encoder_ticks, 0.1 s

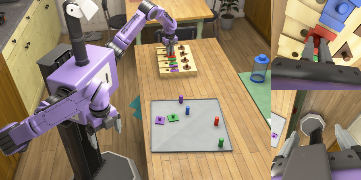R joints 160 70 55 112 0 -145 123, 375 -330 340, 0 0 -100, -41 -91 0, 94. L joints 148 37 -67 90 38 -56 -118, 218 707 64, 0 0 -100, 72 70 0, 16. Torso joints 709. Base. Camera 824 -863 1082, -39 68 -62, 89 45 -8
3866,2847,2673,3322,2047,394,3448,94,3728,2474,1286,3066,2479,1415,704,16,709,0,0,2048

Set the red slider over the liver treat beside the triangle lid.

3865,2845,2673,3321,2047,394,3448,94,3720,2481,1296,3050,2479,1410,714,0,709,0,0,2048
